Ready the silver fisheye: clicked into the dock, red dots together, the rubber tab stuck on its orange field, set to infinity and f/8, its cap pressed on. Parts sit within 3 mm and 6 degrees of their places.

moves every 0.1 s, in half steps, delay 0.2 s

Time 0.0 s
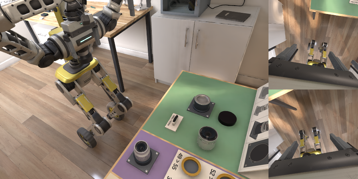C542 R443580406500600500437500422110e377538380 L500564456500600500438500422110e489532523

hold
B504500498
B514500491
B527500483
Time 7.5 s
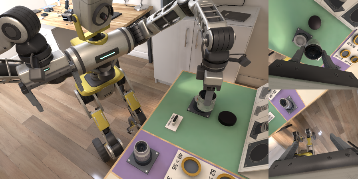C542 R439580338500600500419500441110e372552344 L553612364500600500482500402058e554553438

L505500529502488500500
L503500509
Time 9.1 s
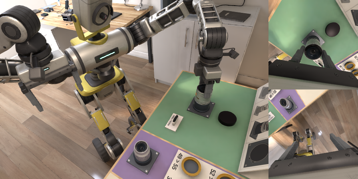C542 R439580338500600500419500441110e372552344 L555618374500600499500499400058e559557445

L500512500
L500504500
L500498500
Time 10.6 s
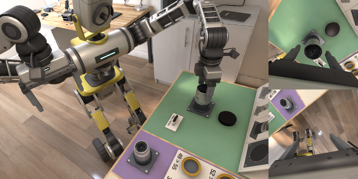C542 R439580338500600500419500441110e372552344 L555618373500600500500500400086e559557445

L496448497500504500474
L481440480503516505500
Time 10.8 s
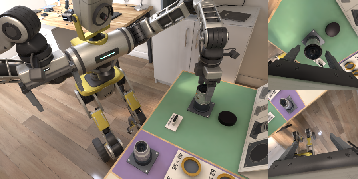C542 R439580338500600500419500441110e372552344 L555617374500600500500500400086e559556446

L460448463506528513460
L439478445510538522480e473502422
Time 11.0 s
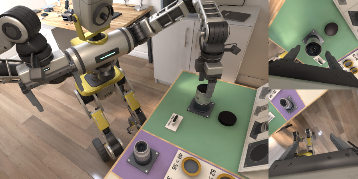C542 R439580338500600500419500441110e372552344 L554612373500600500498500400084e558555446

L424506434513544533500e468522401
L423532432515542541500e468548391
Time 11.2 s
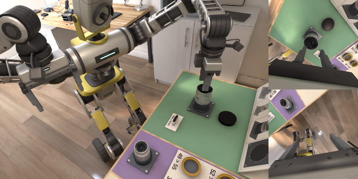C542 R439580338500600500419500441110e372552344 L549606368493600503485502401040e554555436

L427548441516538547500
L442556460516530547500
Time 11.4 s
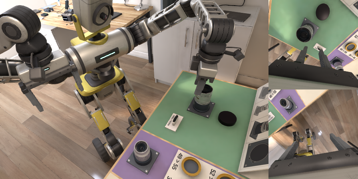C542 R439580338500600500419500441110e372552344 L540607361481598511468504406040e550559424

L461558477517520544500
L481556491516512537500
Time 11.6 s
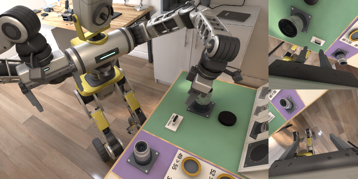C542 R439580338500600500419500441110e372552344 L532613355466592521454503411040e547568414

L492548499513508531500
L496528501507504517500
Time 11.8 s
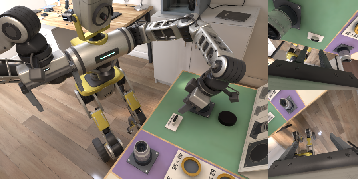C542 R439580338500600500419500441110e372552344 L529619353454584529448501414040e544576407

L498510502503502505500
L500500500
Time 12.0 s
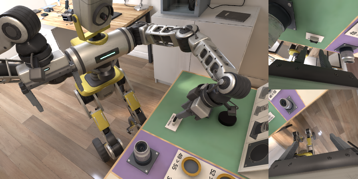C542 R439580338500600500419500441110e372552344 L528624353446577534446500416040e543581405

hold
hold
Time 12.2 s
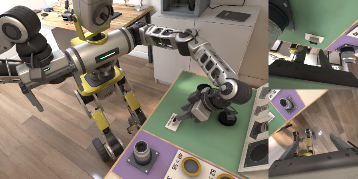C542 R439580338500600500419500441110e372552344 L528624353446576535446500416040e542581404

L488512508
L477522516
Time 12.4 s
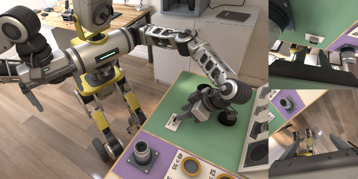C542 R439580338500600500419500441110e372552344 L528624353446576535446500416040e542581404

L477526516
L484522511
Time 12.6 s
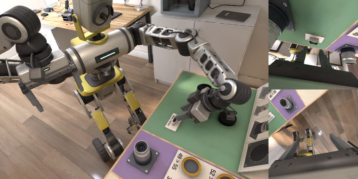C542 R439580338500600500419500441110e372552344 L527625354446577535446500416040e544581405

L491520507
L495518503
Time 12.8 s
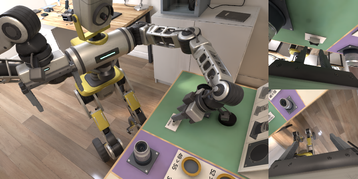C542 R439580338500600500419500441110e372552344 L525628356446577535446500416040e547581408

L498512502
hold
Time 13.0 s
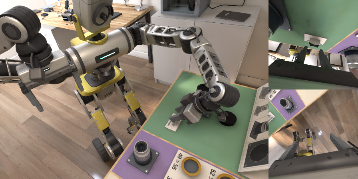C542 R439580338500600500419500441110e372552344 L523631357446577535446500416040e548582409

hold
L500500500500500500492
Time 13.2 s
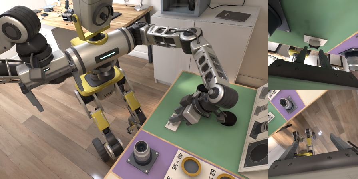C542 R439580338500600500419500441110e372552344 L523632357446577535446500416040e548583409

hold
hold
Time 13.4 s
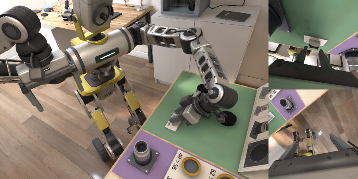C542 R439580338500600500419500441110e372552344 L523632357446577535446500416039e548583409

hold
L500500500500500500495
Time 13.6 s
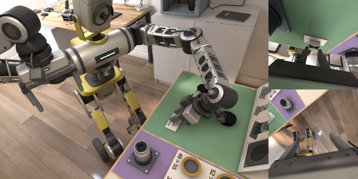C542 R439580338500600500419500441110e372552344 L523632357446577535446500416032e548583409

hold
hold
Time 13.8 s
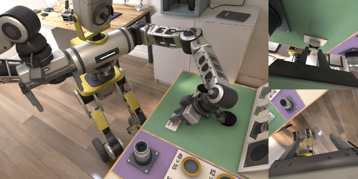C542 R439580338500600500419500441110e372552344 L523632357446577535446500416029e548583409

hold
hold
hold
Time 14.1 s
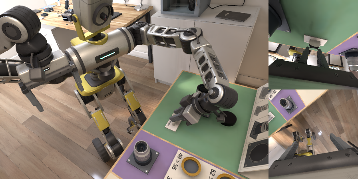C542 R439580338500600500419500441110e372552344 L523632357446577535446500416028e548583409

L500490500
L500478500497500495500
L504462503490500486500e507456519
L507452509484500477500e514436537
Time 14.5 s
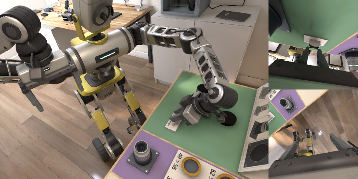C542 R439580338500600500419500441110e372552344 L523630357446577535446500416028e548581410

L512462522478500464500
L514482535470500452500
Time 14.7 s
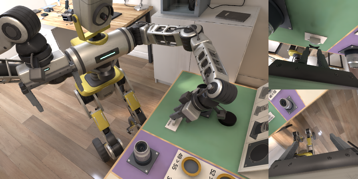C542 R439580338500600500419500441110e372552344 L523627357450580533446500416027e549578411

L517490544465500445500
L520490550463500443500
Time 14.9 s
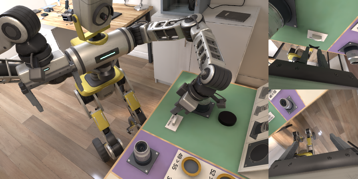C542 R439580338500600500419500441110e372552344 L525623360465591523446500416027e553566422

L523490555462500441500e503430590
L523490555460500438500
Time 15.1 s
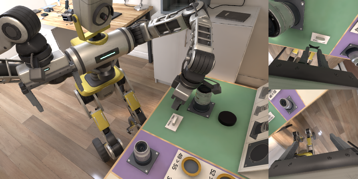C542 R439580338500600500419500441110e372552344 L527622365485598510446500416027e555559432

L523486555460500438500
L525484557462500439500
